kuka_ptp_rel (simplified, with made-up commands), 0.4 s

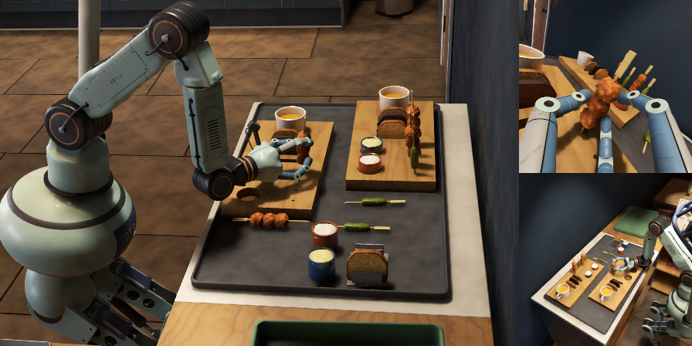R joints 15 35 133 122 89 -81, 474 84 907, 72 69 -4, 68 -72 -10, 42, tips 0 -32 147, 22 14 146, -24 15 146. Torso joints 179. Base. Camera 717 -1623 1837, -18 85 -50, 98 16 -7

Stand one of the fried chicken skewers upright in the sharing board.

PTP_REL {A1 -0.11, A2 -0.11, A3 0.41, A4 0.20, A5 0.79, A6 -1.93}
GRIP(25.8)
SET_thumb({thumb_x 0.0, thumb_y -2.0, thumb_z 0.6})
SET_index({index_x 0.3, index_y 0.8, index_z 0.3})
SET_middle({middle_x -0.9, middle_y 0.7, middle_z 1.3})
